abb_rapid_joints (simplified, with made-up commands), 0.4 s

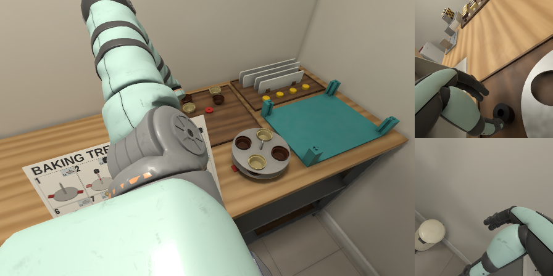R joints 5 90 26 92 -121 99 153, 401 -541 384, 0 0 -100, 100 0 0, 81, tips 13 -10 103, 18 89 104, 3 90 105. L joints 41 113 -110 102 -87 69 -23, 25 588 60, 0 0 -100, 95 30 0, 42, tips 13 -13 104, 18 -67 105, 3 -67 105. Torso joints 364. Base. Head 67 48. Camera 34 72 612, 24 61 -75, 92 -39 -2
T_ROB_R: MoveAbsJ [5.2,90.2,25.9,91.7,-121.2,98.8,153.0], v10, fine, tool0;
T_ROB_R: g_MoveTo 80.6;
T_ROB_R: Set_thumb [12.6,-10.3,103.3];
T_ROB_R: Set_index [17.8,89.0,104.3];
T_ROB_R: Set_middle [3.4,89.6,105.3];
T_ROB_L: MoveAbsJ [40.9,113.4,-109.7,102.3,-86.6,69.3,-22.5], v10, fine, tool0;
T_ROB_L: g_MoveTo 41.6;
T_ROB_L: Set_thumb [12.9,-12.6,104.4];
T_ROB_L: Set_index [17.6,-66.8,105.3];
T_ROB_L: Set_middle [3.0,-66.8,105.2];
Set_torso [363.9];
Set_base [0.0,0.0,0.0];
Set_head [67.3,48.4];

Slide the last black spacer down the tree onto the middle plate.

T_ROB_L: MoveAbsJ [40.7,112.6,-109.8,102.0,-86.4,68.7,-22.1], v10, fine, tool0;
T_ROB_L: g_MoveTo 42.0;
T_ROB_L: Set_thumb [12.9,-12.4,104.5];
T_ROB_L: Set_index [17.6,-66.9,105.3];
T_ROB_L: Set_middle [3.0,-66.0,104.7];
